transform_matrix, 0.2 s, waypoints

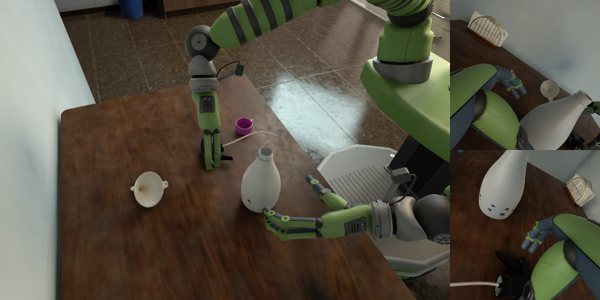R 768 -61 796, -1 -4 -100, 32 95 -4, 93, tips 15 -13 145, 23 95 144, 6 95 144. L 676 164 838, 32 -87 -38, -94 -34 0, 116, tips 15 25 142, 23 -106 143, 6 -106 144. Camera 924 433 1345, -24 -63 -73, -93 36 0
right matrix: -0.947 0.322 -0.013 0.768 0.322 0.946 -0.037 -0.061 0.001 -0.040 -0.999 0.796; gripper: 0.093; thumb: 0.015 -0.013 0.145; index: 0.023 0.095 0.144; middle: 0.006 0.095 0.144
left matrix: 0.130 -0.940 0.316 0.676 -0.353 -0.342 -0.871 0.164 0.927 0.002 -0.376 0.838; gripper: 0.116; thumb: 0.015 0.025 0.142; index: 0.023 -0.106 0.143; middle: 0.006 -0.106 0.144

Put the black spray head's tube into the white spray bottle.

right matrix: -0.947 0.322 -0.012 0.769 0.322 0.946 -0.038 -0.061 0.000 -0.040 -0.999 0.780; gripper: 0.083; thumb: 0.015 -0.008 0.146; index: 0.023 0.089 0.144; middle: 0.006 0.092 0.144
left matrix: 0.130 -0.940 0.316 0.676 -0.352 -0.342 -0.871 0.164 0.927 0.002 -0.375 0.838; index: 0.023 -0.106 0.144
